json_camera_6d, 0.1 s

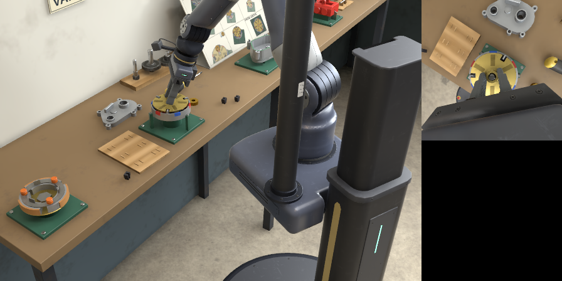R -120 -127 1546, -35 80 49, -18 -57 80, 27. Base. Camera 894, -1 -81 -58
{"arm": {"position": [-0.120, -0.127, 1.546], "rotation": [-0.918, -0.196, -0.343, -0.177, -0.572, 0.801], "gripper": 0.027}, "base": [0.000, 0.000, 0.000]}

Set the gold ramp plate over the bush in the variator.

{"arm": {"position": [-0.120, -0.124, 1.548], "rotation": [-0.918, -0.196, -0.344, -0.177, -0.572, 0.801], "gripper": 0.000}, "base": [0.000, 0.000, 0.000]}
